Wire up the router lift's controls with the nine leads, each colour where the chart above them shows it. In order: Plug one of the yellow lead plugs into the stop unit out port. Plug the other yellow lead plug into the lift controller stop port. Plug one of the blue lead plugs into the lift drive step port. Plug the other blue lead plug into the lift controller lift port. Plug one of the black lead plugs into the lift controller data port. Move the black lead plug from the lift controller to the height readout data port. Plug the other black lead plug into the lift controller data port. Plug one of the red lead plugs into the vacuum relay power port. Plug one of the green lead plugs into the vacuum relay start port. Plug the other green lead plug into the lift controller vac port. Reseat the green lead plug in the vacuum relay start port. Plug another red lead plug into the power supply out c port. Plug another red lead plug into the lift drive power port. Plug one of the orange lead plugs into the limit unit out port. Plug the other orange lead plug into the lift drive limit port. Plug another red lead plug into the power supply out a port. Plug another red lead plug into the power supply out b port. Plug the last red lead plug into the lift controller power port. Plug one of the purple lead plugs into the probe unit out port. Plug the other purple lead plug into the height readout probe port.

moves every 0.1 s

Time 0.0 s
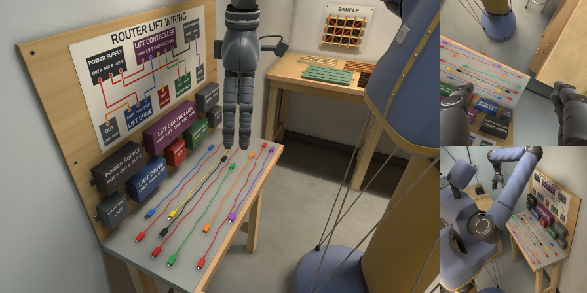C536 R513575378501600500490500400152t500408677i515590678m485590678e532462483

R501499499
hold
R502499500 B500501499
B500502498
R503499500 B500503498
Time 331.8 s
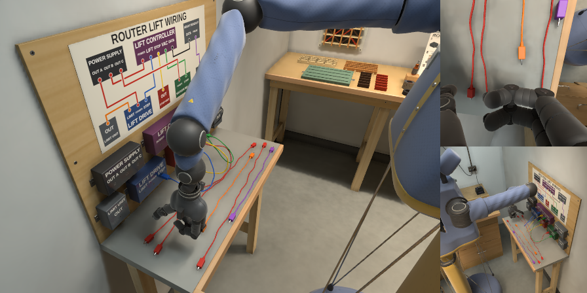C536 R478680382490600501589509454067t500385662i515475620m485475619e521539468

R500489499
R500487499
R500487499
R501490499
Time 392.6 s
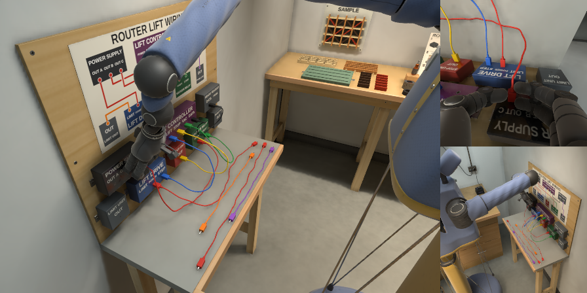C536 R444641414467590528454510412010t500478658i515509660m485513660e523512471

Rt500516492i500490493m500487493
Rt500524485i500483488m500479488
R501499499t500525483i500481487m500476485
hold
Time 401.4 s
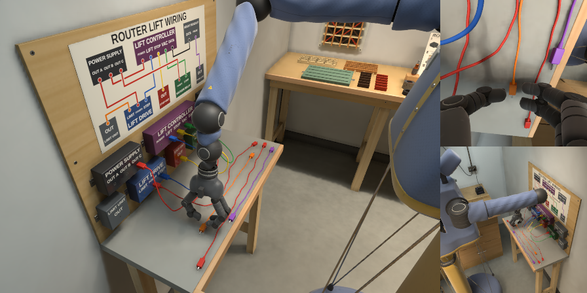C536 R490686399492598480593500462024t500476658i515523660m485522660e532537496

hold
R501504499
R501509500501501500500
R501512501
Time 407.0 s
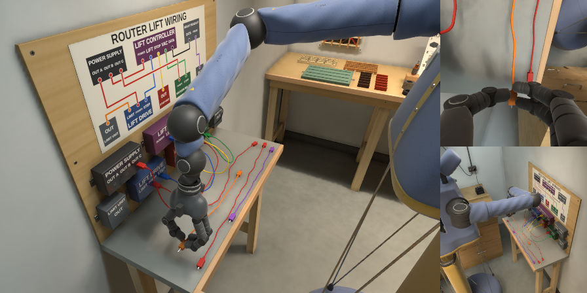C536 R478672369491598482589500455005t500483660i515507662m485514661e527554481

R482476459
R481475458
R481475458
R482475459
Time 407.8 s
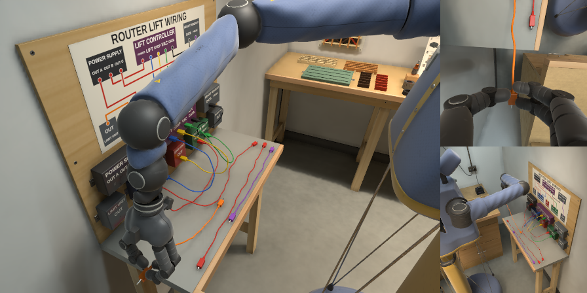C536 R461652335490598482589501454005t500483660i515507662m485514661e517543447

R482476463500502501500e496488459
R482476464e497484458
R483478466500502500500e499482458
R486483477499505500500e499486470
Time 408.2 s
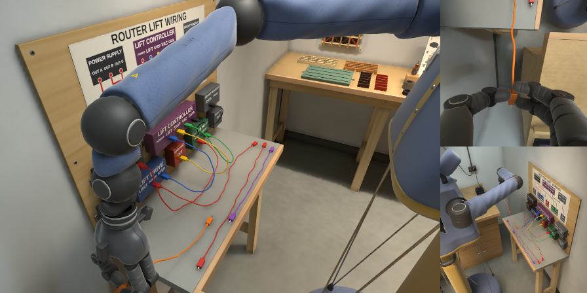C536 R453643321490598482587500451005t500483660i515507662m485514661e516536429

R491490491499509501500e499497487
R497498509500513501500i500481487m500481489
R502505523500516501500
R504509530499518501500t500522485i500480487m500480488
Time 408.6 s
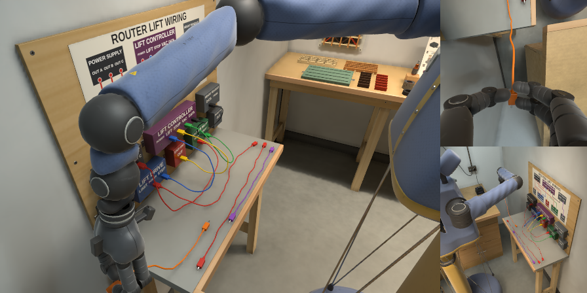C536 R451644325486598485576501435005t500483660i515507662m485514661e516536430

R505511530499519500500
R505510529500519500500t500525483i500478485m500478487
R505509529501519500500t500527480i500477483m500476485
R504511528500519500500t500528479i500476482m500475484
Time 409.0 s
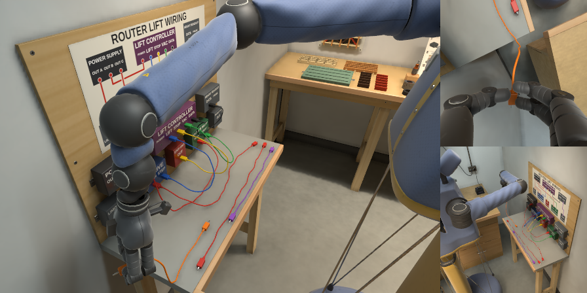C536 R453649338482598489555500416004t500483660i515507662m485514662e516542440

R502512528500519500500
R500512527500519500500
R500512525500519500500
R499513524500519500500
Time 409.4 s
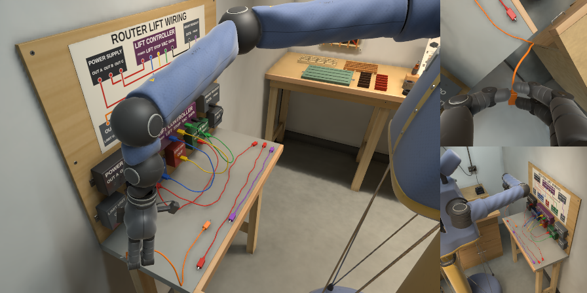C536 R453654349480598494529500404004t500483660i515507662m485514662e517548448

R498513524501519500500
R498513525501519500500e502502508
R498513525500518500500e500494506
R497512525500519500500e501497507
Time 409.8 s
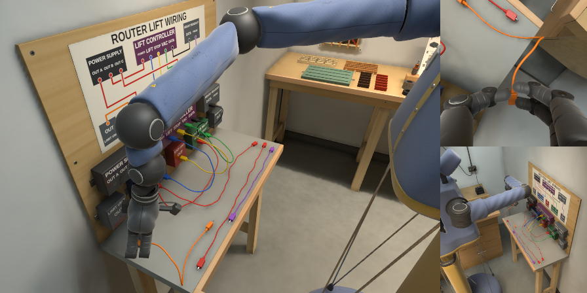C536 R451661360480598500502500400004t500483660i515507662m485514662e518549452

R498514525500519500500e502507507
R496513525500518500500
R494513526501518501500
R489513529501518501500
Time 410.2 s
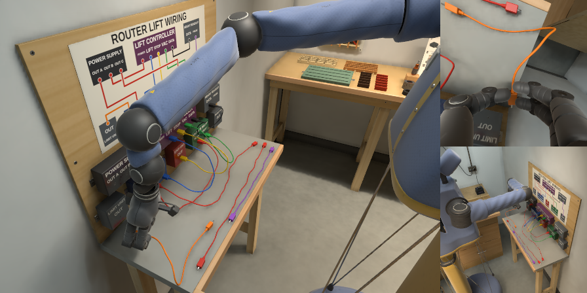C536 R449667371480598506475500403004t500483660i515507662m485514662e519552455

R484513531501517501500t500527480i500476483m500476485
R480512530500514501500t500525482i500478484m500478486
R479509525500511502500t500523485i500480487m500480488
R482504517501506502500t500521486i500481488m500481489
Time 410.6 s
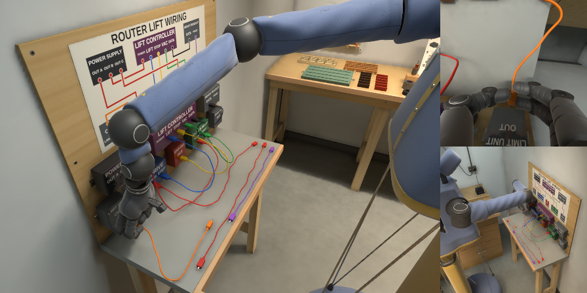C536 R440672384480598510457500410004t500483660i515507662m485514662e520556458

R487501509501502501500t500524483i500479485m500479487
R494499503m500478487
Rt500522485i500481487m500481488
hold
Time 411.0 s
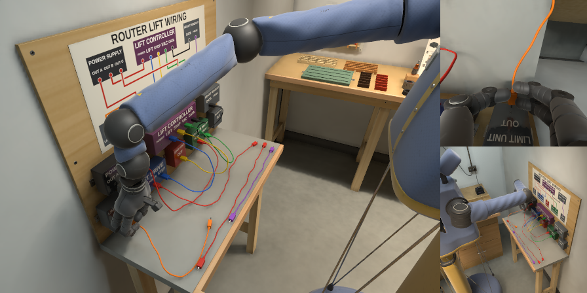C536 R438672385480597510456500410004t500483660i515507662m485514662e520557457

hold
hold
R497500501500500501500
R494500503501501502500
R493500504501501503500
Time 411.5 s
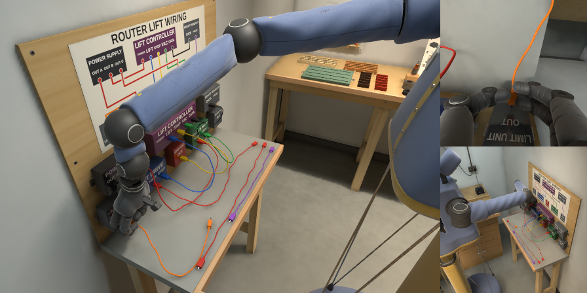C536 R436672386479597511456500410004t500483660i515507662m485514662e520557457

R493499503
R493499504
R494499503
R493499504t500524483i500479485m500479487
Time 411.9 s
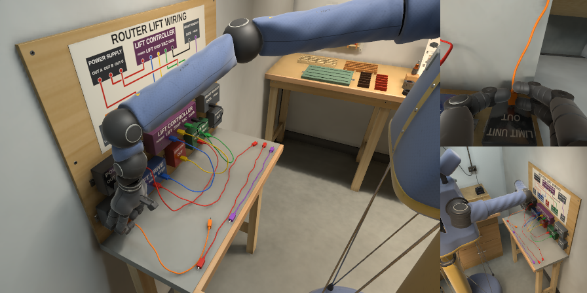C536 R433673387477597511456500410004t500483660i515507662m485514662e520557456

R492499504t500526481i500477483m500477485
R491500504t500528479i500475482m500475484
R489499506
R487499507
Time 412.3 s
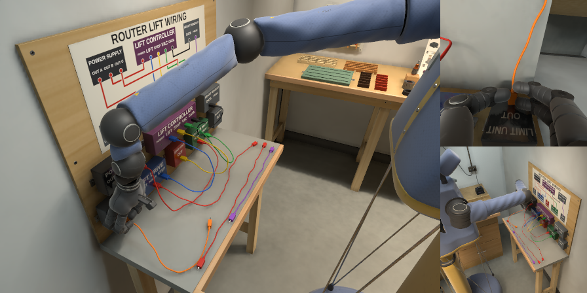C536 R432672388477597511456500410005t500483660i515507662m485513662e520557455

R486500508
R486500508
R487501507501501501500e498497493
R490501506
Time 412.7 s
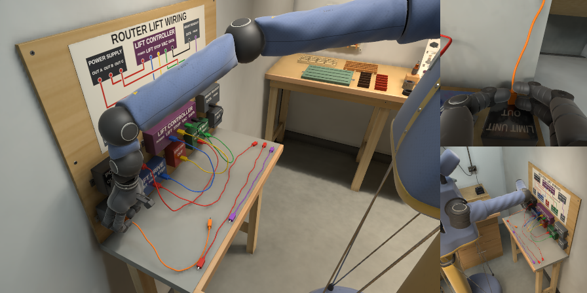C536 R431672388478597511455500410005t500483660i515507662m485513662e520556454

R493501504
R496501503
R498501502
hold
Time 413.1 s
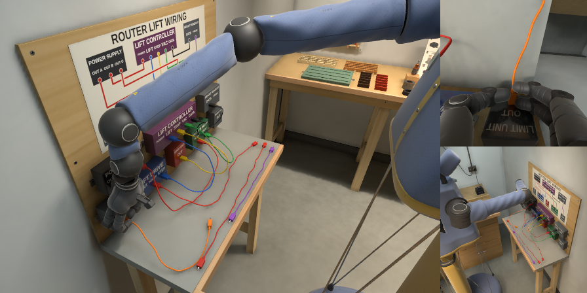C536 R431672388477597511455500411005t500483660i515507662m485513662e520556455

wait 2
R499501501
hold
R501500500
hold
